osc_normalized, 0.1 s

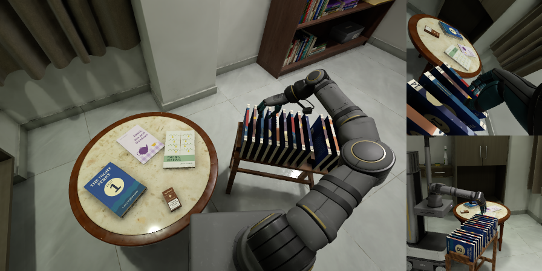R 533 -123 658, 3 10 -99, 25 96 10, 18, tips 13 24 104, 20 55 106, 5 55 105. Base. Camera 14 154 1234, 60 -3 -80, -5 -100 0

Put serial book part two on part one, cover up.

[0.006, 0.005, -0.040, 0.000, 0.000, 0.000, 0.55, 0.000, 0.000, 0.000, 0.000, 0.000, 0.000, 0.000, 0.000, 0.000, 0.000, 0.000, 0.000]
